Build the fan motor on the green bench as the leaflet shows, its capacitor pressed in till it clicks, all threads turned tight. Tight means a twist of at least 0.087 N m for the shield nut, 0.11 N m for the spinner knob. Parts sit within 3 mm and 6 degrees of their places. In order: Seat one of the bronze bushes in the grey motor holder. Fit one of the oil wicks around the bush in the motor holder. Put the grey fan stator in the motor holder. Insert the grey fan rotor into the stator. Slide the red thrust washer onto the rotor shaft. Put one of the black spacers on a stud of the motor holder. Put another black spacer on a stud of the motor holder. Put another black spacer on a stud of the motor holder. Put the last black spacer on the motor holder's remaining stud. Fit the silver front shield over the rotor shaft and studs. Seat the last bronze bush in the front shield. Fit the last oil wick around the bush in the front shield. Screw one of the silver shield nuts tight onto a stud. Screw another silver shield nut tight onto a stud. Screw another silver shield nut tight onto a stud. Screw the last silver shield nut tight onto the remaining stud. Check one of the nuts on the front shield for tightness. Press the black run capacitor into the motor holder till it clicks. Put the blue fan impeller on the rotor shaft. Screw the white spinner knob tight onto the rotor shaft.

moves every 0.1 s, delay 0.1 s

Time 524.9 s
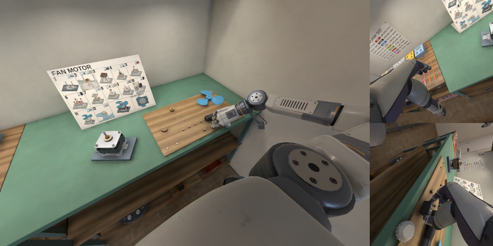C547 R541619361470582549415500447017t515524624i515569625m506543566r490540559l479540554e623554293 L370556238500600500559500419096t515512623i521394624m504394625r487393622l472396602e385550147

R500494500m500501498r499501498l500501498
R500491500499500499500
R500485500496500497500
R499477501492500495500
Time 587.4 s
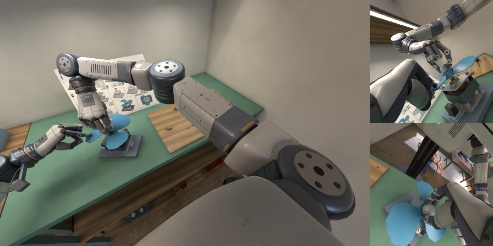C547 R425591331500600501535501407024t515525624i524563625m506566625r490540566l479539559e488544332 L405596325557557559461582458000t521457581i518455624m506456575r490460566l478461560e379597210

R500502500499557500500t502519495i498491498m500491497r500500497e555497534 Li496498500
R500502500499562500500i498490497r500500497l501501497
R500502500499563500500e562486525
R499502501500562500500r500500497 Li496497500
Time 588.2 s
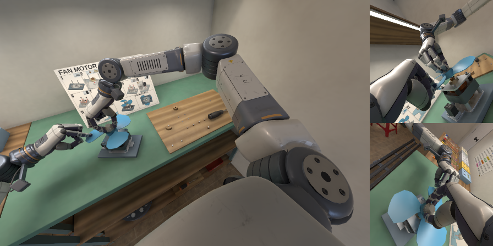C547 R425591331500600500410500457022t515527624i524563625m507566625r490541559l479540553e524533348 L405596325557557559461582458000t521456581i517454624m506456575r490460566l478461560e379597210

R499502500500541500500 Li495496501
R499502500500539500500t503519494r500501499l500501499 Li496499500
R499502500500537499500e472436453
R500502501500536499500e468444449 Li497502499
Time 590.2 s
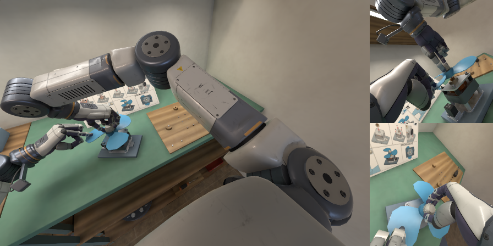C547 R424591332499600501571500571022t515527624i524563625m506565625r490542556l478542551e486528327 L405596326557557559461582458000t521456581i517452625m506456575r490460566l478461560e379597210

Rt501512497i499495498m499495498
R500501500t500502500i500499500m500499500e501505502
R501500500499495499500t500498500i500502500m500502500e504507506
R500499500499482500500t500496500i500504500m501504500
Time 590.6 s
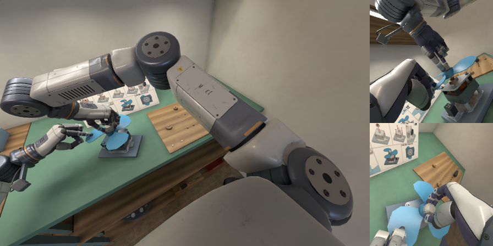C547 R424590332499600501570500571024t515526624i524564625m506566625r490542556l478542551e486529327 L405596326557557559461582458000t521456581i517452625m506456575r490460566l478461560e379597210

R500498499499465500500t500495500i500508500m500507500r500499502l500499501e519489513 Li499504499
R501498499499450500500t499495500i500508500m500505500r500497503
R501498499500440500500t500498500i500505500r500498506l501498505
R501500500500435500500l501499504 Li498502499
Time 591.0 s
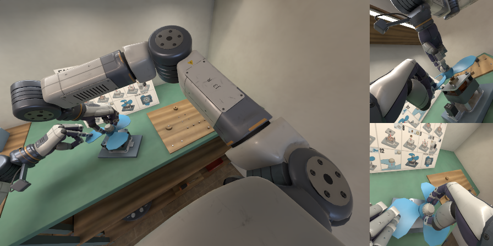C547 R424590331500600500529500596036t515520624i524571625m506572625r490540558l478541552e492527331 L405596326557557559461582458000t521456580i517453624m506456575r490460566l478461560e379597210

R500499500500434501500t500501500r500500503l501498504
R500499500500434500500r500500502l500499505
R500499500500435501500r500500502e554510525 Li498501500
R501500500499439501500r500500502
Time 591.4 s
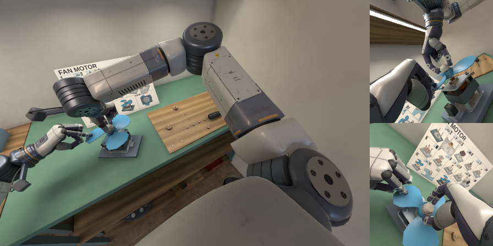C547 R424590331501600500447500585036t515521624i524572625m506572625r490540563l479539558e511526342 L405596325557557559461582458000t521456580i517454624m506456575r490460566l478461560e379597210

R500500500499442501500r500500502
R500500501499447501500r500500502
R500500502499451501500e520518508
R500500502499454501500
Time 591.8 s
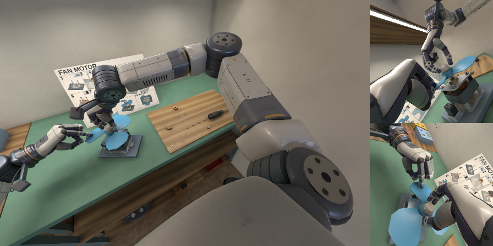C547 R425590331501600501404500527036t515521624i524572625m506572625r490540565l478539559e526532348 L405597325557557559461582458000t521456581i517452624m506456575r490460566l478461560e379597210

R499500501499454501500e504522505 Li498502499
R499500501499455501500
R500500501499453500500
R500501501500449500500e476528498
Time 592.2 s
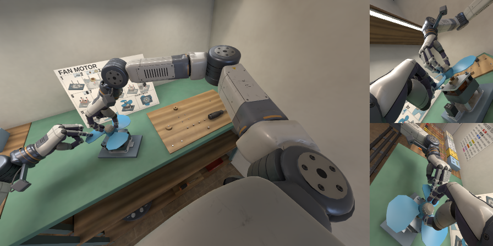C547 R425590331500600500405500468036t515521624i524572625m506572625r490540566l478539560e529540350 L405597325557557559461582458000t521456581i517452624m506456575r490460566l478461560e379597210

R500501500500444500500
R499501500500440501500
R500501500500437500500
R499501501500434500500
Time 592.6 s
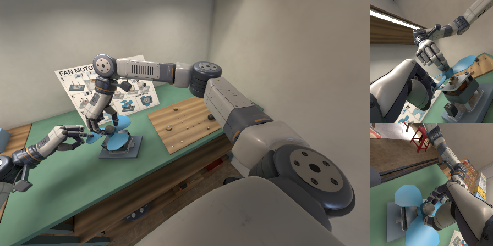C547 R425591331500600500450500413036t515521624i524572625m506572625r490540566l478539560e517551348 L405598325557557559461582458000t521456581i517452624m506456575r490460566l478461560e379598210

R500501500500435500500e435493465
R500500499500445500500
R500499500501457500500
R500499501501466499500e468484474 Li498502499
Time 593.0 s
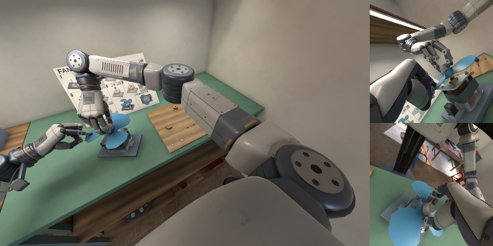C547 R425589331499600499525499403036t515521624i524572625m506572625r490540566l478539560e495548337 L405595325557557559461582458000t521456581i517451625m506456575r490460566l478461560e379597210

R500500501502475499500e477480480
R500499501502486499500 Li498502499
hold
hold
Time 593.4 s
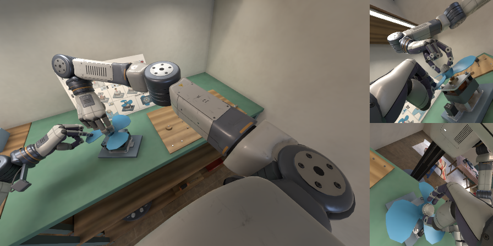C547 R425590331500600500552500414036t515521624i524572625m506572625r490540566l478539560e485544330 L405597326557557559461582458000t521456581i517452625m506456575r490460566l478461560e379597210

hold
hold
Li499503498
Rt500505500i500496500m500496500
R499501501
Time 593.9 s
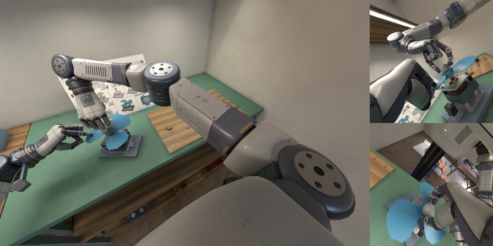C547 R425590331500600500552500414036t515521624i524572625m506572625r490540566l478539560e485544330 L405597325557557559461582458000t521456581i517452624m506456575r490460566l478461560e379597210

Rt500505500i500496500m500496500 Li498500500
R499501500500501500500t500504500i500496500m500496500 Li500506498
Rt500504500i500496500m500499500 Li499503499
R500501500500506500500t499499500i500496500m500501500 Li501509496
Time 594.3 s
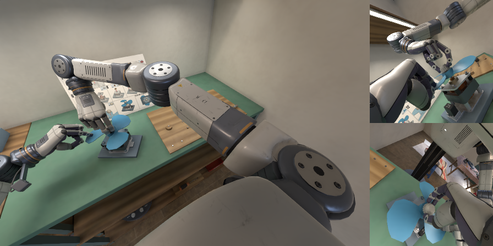C547 R425590331500600500551500414027t516526625i524568625m506568625r490540566l478539560e485544329 L405597325557557559461582458000t521456581i517452624m506456575r490460566l478461560e379597210

R500502500500512500500i500496500 Li500507497
R500503500500525500500t500505499i500499500m500498500e523499518 Li501507497
R500503500500538500500t501513497i499496499m500494499r500500498l501501498 Li501507497
R500502501500551500500t502518496i499494498m500492498r500500497e550498534 Li501508497
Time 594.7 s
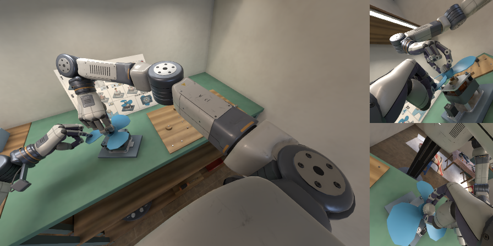C547 R425591331500600500538500407027t515525625i524564625m506569625r490540566l478539560e488545333 L405596326557557559461582458000t521456581i518455623m506456575r490460566l478461560e379597210

R500501500499558501500t502518495i498492497m500492497l501501497e559497535 Li502508496
R499501500499563501500t502519495i498491497m499491497r500500497 Li502509496
R499501500500564501500t502519494i498490497m499490496r500500497l500500498e562486524 Li501507496
R498501500500562500500l500500498e554475514 Li500508496
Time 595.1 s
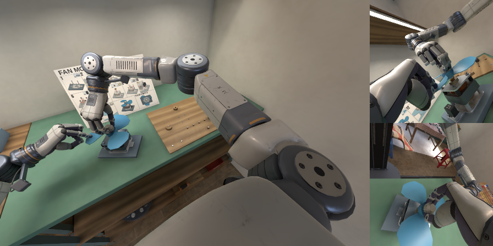C547 R425591331500600501468501405022t515529624i524565625m506567625r490540562l479540557e508543345 L405596326557557559461582458000t521456581i520458622m506456575r490460566l478461560e379597210

R498501500500560500500r500500497l500500498 Li501508496
R498501501499554501500 Li501507497
R498500501499547501500m500491497r500501497l500501498e516452490 Li502508496
R498501501500543501500e502440479 Li502507497
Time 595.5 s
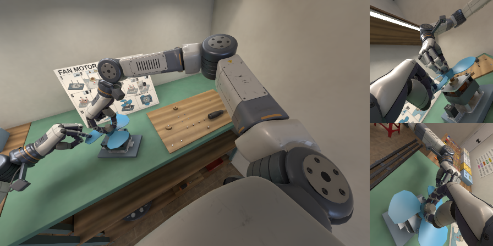C547 R425591331501600501411501455022t515529624i524564625m506567625r491540559l479540554e525532348 L405596326557557559461582459000t521456580i518459622m506456575r490460566l478461560e379597210

R498501501500540500500t500515496i499492498m500492498l500501498e489433468 Li501506497
R498501501500537500500t500512497i499494498m500494498r499501498l500501498
R498501501500535500500t500513496i499493498
R499501501500534500500m500493497r499501499e473457459 Li498503498
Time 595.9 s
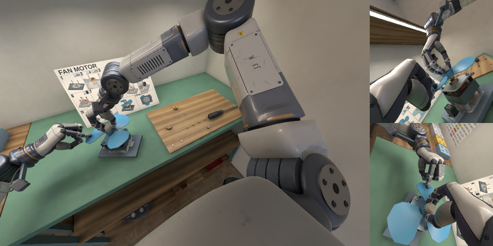C547 R424591331500600500400500506022t515528624i524564625m506567625r490541557l478541552e523509338 L405596326557557559461582458000t521457581i520458623m506456575r490460566l478461560e379597210

R499501502500537500500t501516495r500502499e479476473 Li498505497
R499501502500540500500t501513497i498494499m500494498e484496490 Li498502498
R499501502500542500500e485508500 Li499501499
R499501502500548500500t501514497i498493498m500493498e480519507 Li498501499
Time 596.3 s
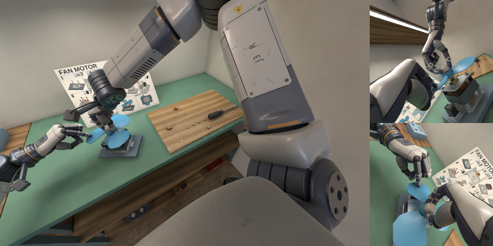C547 R424591331500600500414500550023t515528624i524564625m506567625r490543556l478542551e515498327 L405596326557557559461582458000t521456581i518457622m506456575r490460566l478461560e379597210

R499501502500555500500t501516495i499492497m500492497e473530510
R499501501500561500500t501518495i499491497m500491497e465540511 Li498502499
R500502501499564499500t502519494
R501502501499564499500
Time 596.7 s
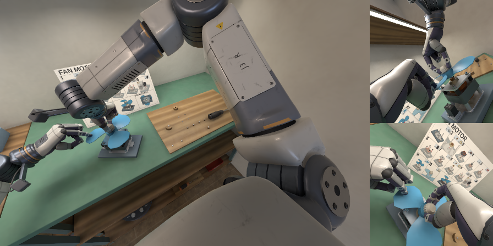C547 R424591331499600500464499593022t514528624i524564625m507567625r490543555l478542551e506507330 L405596326557557559461582458000t521456581i518455623m506456575r490460566l478461560e379597210

R500501500500563499500e457528485 Li499504498
R500501499500560499500e465543495 Li499505498
R501501500499555499500e471553502 Li500505498
R502502501499538499500e482541503 Li500506498
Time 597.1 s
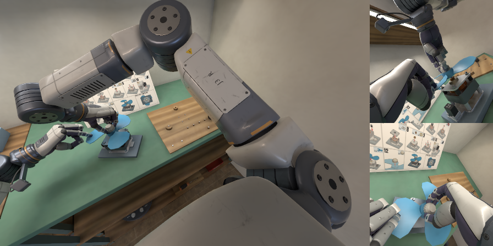C547 R424591331499600501543500590022t514528624i524564625m507567625r490543555l478542551e491519326 L405596326557557559461582458000t521456581i518455623m506456575r490460566l478461560e379597210

Li501507497
Li501508496
R501501500500500500500
Li501505497
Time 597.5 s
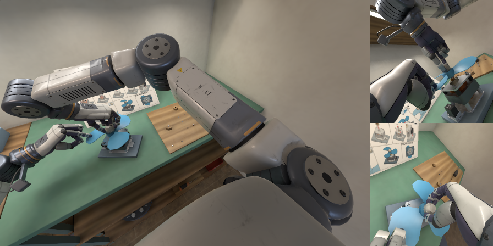C547 R424591331500600500571500571022t515528624i524563625m507566625r490543555l478542551e486530327 L405596326557557559461582458000t521456580i518457623m506456575r490460566l478461560e379597210

hold
Rt501512497i499496499m500495498
R500501500499499500500t500502500i500499500m500499500e501504502 Li501506497
R500500500499494500500t500498500i500502500m500502500e504507506
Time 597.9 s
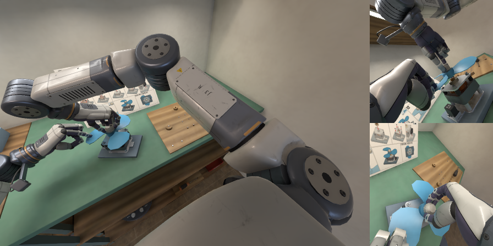C547 R424591331500600501571500570022t515527624i524563625m507566625r490543555l478542551e486530327 L405596326557557559461582458000t521456581i518457622m506456575r490460566l478461560e379597210

R500498500499481500500t500497500i500504500m500504500 Li501506497
R500497500499465500500t500495499i500507500m500506500r500499501l500499501 Li501507497
R500497501500449501500i499508500r500499502l500500503
R500499500500440501500t500497500i499505501r500499505l500499503 Li501507497
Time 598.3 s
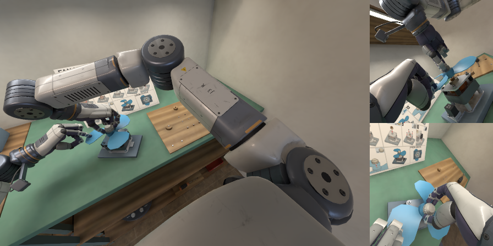C547 R424591331500600500554500584030t515523624i524567625m507570625r490543556l478542551e489530330 L405596325557557559461582458000t521456581i519458622m506456575r490460566l478461560e379597210

R500500500500434501500t500499500r500499504l501498506e547490527 Li500507496
R500500500500434500500r500498506
R500499500500433500500t500501500r500500504l500500503e555502527 Li502507496
R500500499499435501500r500501503l500500502 Li503507497
